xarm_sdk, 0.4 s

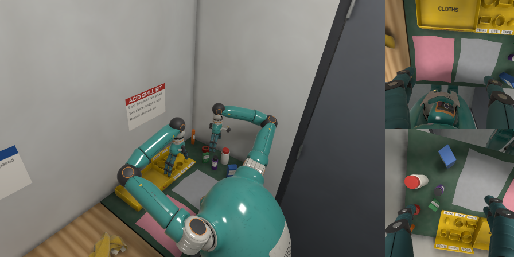R 360 -388 248, -4 1 -100, -26 97 1, 126, tips 0 -75 146, 12 74 147, -12 74 147. L 370 -34 312, 0 0 -100, 0 -100 0, 126, tips 0 75 145, 12 -74 147, -12 -74 147. Base. Camera -213 652 1117, 49 -68 -55, -80 -60 3
right.set_servo_cartesian([359.7, -387.9, 248.2, 179.2, -1.9, -165.0])
right.set_gripper_position(850)
right.move_thumb(0.0, -74.9, 145.6)
right.move_index(11.5, 73.6, 146.7)
right.move_middle(-11.5, 73.6, 146.7)
left.set_servo_cartesian([370.2, -34.4, 312.1, 180.0, -0.1, 0.2])
left.set_gripper_position(850)
left.move_thumb(0.0, 75.1, 145.4)
left.move_index(11.5, -74.1, 146.5)
left.move_middle(-11.5, -74.1, 146.5)
base.move(0.0, 0.0, 0.0)

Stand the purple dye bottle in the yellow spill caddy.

right.set_servo_cartesian([369.6, -399.2, 241.1, 180.0, -1.5, -164.5])
left.set_servo_cartesian([370.2, -34.4, 312.0, 180.0, -0.1, 0.1])
